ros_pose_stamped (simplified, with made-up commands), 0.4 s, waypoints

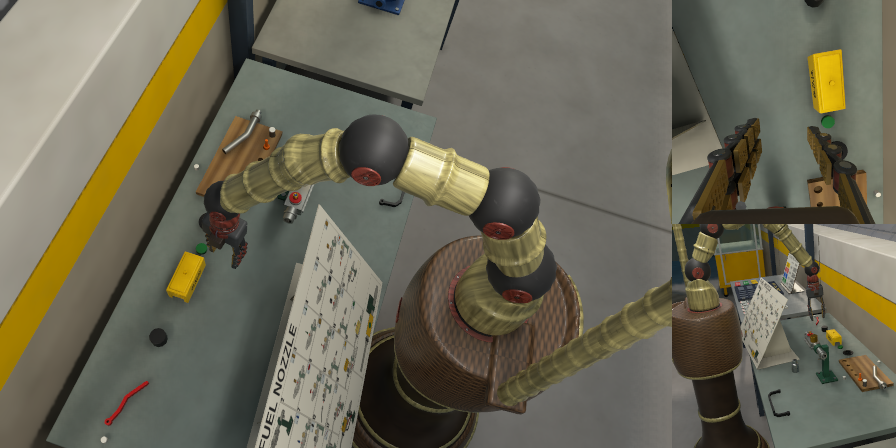R 655 -24 205, 7 -1 -100, 98 -20 7, 56. Base. Camera 374 526 1556, 2 -46 -89, -97 -23 9
pose: {position: {x: 0.6551, y: -0.0239, z: 0.2047}, orientation: {x: 0.774, y: 0.632, z: 0.023, w: 0.027}}
gripper: {position: 0.0559}
base: {forward: 0.0000, left: 0.0000, turn_left: 0.000}

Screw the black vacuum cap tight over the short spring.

pose: {position: {x: 0.7261, y: 0.0894, z: 0.1442}, orientation: {x: 0.604, y: 0.797, z: 0.005, w: 0.011}}
base: {forward: 0.0000, left: 0.0003, turn_left: 0.000}
